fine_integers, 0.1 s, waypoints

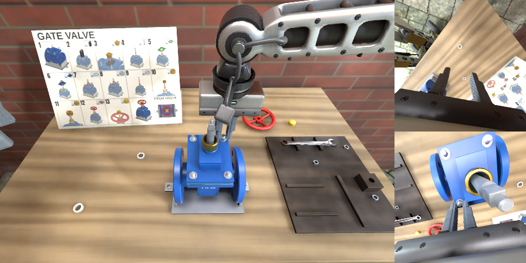R 395 -59 158, 0 0 -100, 2 100 0, 12. L 301 284 274, 0 0 -100, 87 50 0, 43. Base. Head 0 49. Camera 118 0 476, 66 0 -75, 0 -100 0
39453,-5902,15796,256,31401,32,1196,30140,28377,27371,15743,27172,19,4269,0,0,0,1,8491

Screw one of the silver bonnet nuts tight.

39245,-6199,15801,11104,29367,22,696,30148,28366,27316,15744,27173,17,4269,-27,9,-1,-64,8479
